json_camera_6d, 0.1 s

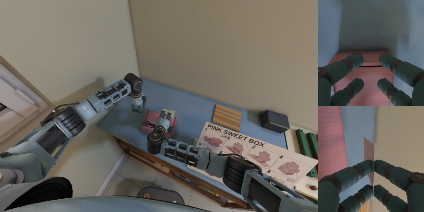R 43 58 682, 27 -42 86, 12 -88 -47, 0, tips 19 -2 130, 19 9 130, -19 9 130, -19 -3 130. L -117 14 744, 2 57 82, 29 -79 54, 18, tips 19 17 131, 19 -17 131, -19 -17 131, -19 17 131. Base. Head 9 52. Camera 745, 0 -62 -79
{"right": {"position": [0.043, 0.058, 0.682], "rotation": [-0.954, -0.235, 0.188, 0.123, -0.875, -0.467], "gripper": 0.000, "thumb": [0.019, -0.002, 0.130], "index": [0.019, 0.009, 0.130], "middle": [-0.019, 0.009, 0.130], "ring": [-0.019, -0.003, 0.130]}, "left": {"position": [-0.117, 0.014, 0.744], "rotation": [-0.957, -0.227, 0.180, 0.289, -0.788, 0.544], "gripper": 0.018, "thumb": [0.019, 0.017, 0.131], "index": [0.019, -0.017, 0.131], "middle": [-0.019, -0.017, 0.131], "ring": [-0.019, 0.017, 0.131]}, "base": [0.000, 0.000, 0.000], "head": [0.149, 0.900]}

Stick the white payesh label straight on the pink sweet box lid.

{"right": {"position": [0.007, 0.090, 0.686], "rotation": [-0.956, -0.230, 0.184, 0.122, -0.878, -0.464], "gripper": 0.000, "thumb": [0.019, 0.005, 0.126], "index": [0.019, -0.003, 0.124], "middle": [-0.019, -0.005, 0.123], "ring": [-0.019, 0.010, 0.124]}, "left": {"position": [-0.117, 0.014, 0.745], "rotation": [-0.957, -0.228, 0.178, 0.289, -0.789, 0.542], "gripper": 0.018, "thumb": [0.019, 0.017, 0.131], "index": [0.019, -0.017, 0.131], "middle": [-0.019, -0.017, 0.131], "ring": [-0.019, 0.017, 0.131]}, "base": [0.000, 0.000, 0.000], "head": [0.148, 0.900]}
